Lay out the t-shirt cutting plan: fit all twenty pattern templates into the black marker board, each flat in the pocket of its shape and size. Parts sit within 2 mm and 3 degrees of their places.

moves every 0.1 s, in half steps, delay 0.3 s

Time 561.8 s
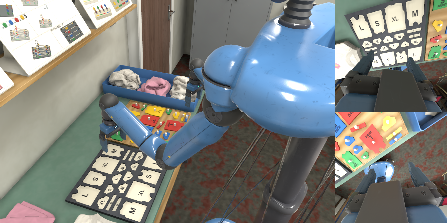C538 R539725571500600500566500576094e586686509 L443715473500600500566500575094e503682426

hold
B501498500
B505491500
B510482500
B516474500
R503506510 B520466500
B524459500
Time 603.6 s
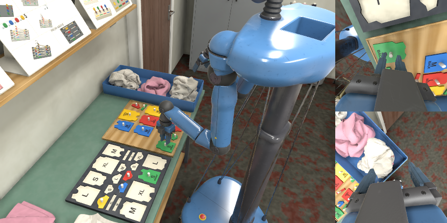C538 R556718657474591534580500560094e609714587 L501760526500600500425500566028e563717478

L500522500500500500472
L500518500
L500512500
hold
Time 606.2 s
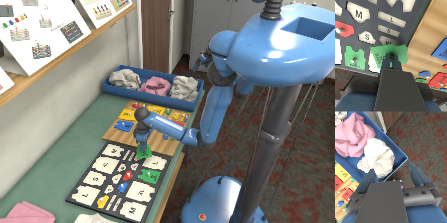C538 R556718657474591534580500560094e609714587 L470757505500600500525500597011e546718487

L425498449498578501500
L425498449498578501500
L428498449500578500500
L428498449501578502500
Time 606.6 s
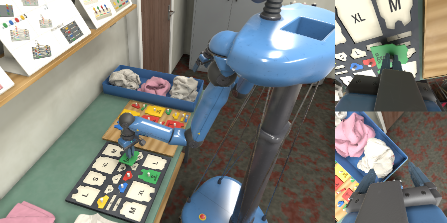C538 R556718657474591534580500560094e609714587 L454757493500600500575499566011e531715487

L427498451500578503500
L427500451498578501500
L431502452498574501500
L436502456501568502500
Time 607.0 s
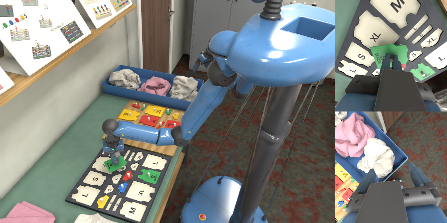C538 R556718657474591534580500560094e609714587 L437757482501600501599499512011e516710484

L449504466500554500500
L463504475498540501500
L479504486500526503500
L490504493501512502500
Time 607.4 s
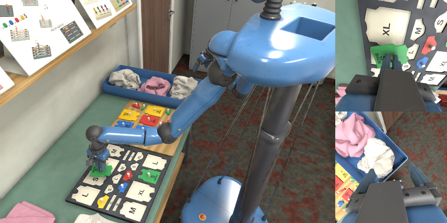C538 R556718657474591534580500560094e609714587 L422757471500600500590500457011e501701479

L495502496500504500500
hold
hold
hold
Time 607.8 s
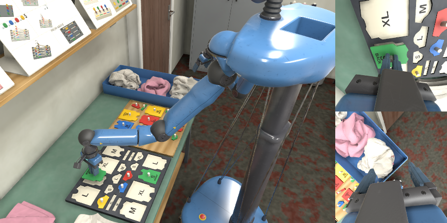C538 R556718656474591534580500560094e609714587 L416759467500600500579500439011e495697477

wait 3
L502510499
L500520497
L500524497
L499522498
